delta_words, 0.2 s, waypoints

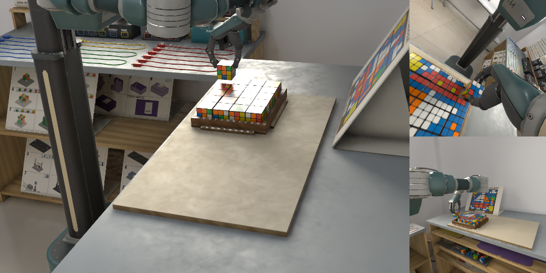R 26 544 1492, 0 100 -1, -94 0 33, 38, tips 15 20 125, 24 73 126, 6 73 125, -10 43 55, -22 42 51. Base. Camera 657, -3 46 89, 100 6 0

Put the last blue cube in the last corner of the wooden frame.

R down 5 close 15t501511498i499493499m500496499r500500500l501499500 B500500500
